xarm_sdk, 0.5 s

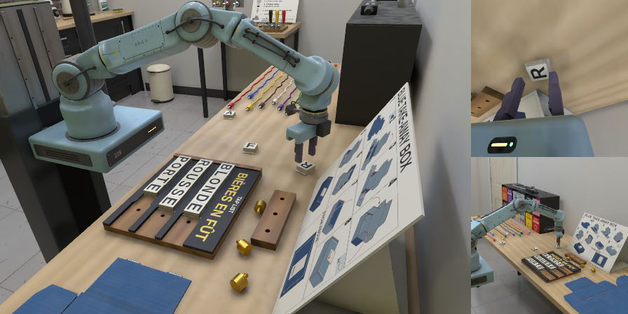R 744 43 47, 0 0 -100, 46 89 0, 42. Base. Camera 868 -736 473, -34 80 -49, 93 38 -4
arm.set_servo_cartesian([744.4, 42.7, 46.9, 179.8, -0.3, 152.8])
arm.set_gripper_position(493)
base.move(0.0, 0.0, 0.0)

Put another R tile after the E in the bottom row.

arm.set_servo_cartesian([745.5, 42.5, 45.6, 179.6, -0.1, 152.7])
